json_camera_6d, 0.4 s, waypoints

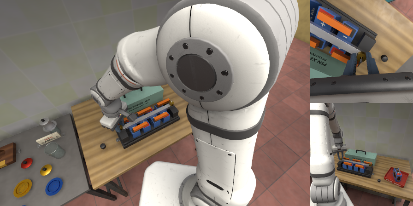R -151 102 618, 0 61 80, -40 73 -56, 21. Base. Head 8 53. Camera 1410, 0 -61 -79
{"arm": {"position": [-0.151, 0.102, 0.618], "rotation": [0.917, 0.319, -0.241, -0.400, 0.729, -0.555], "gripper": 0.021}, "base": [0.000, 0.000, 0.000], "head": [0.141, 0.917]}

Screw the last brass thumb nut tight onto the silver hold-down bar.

{"arm": {"position": [-0.151, 0.102, 0.618], "rotation": [0.997, -0.057, 0.050, 0.076, 0.796, -0.600], "gripper": 0.036}, "base": [0.000, 0.000, 0.000], "head": [0.139, 0.916]}
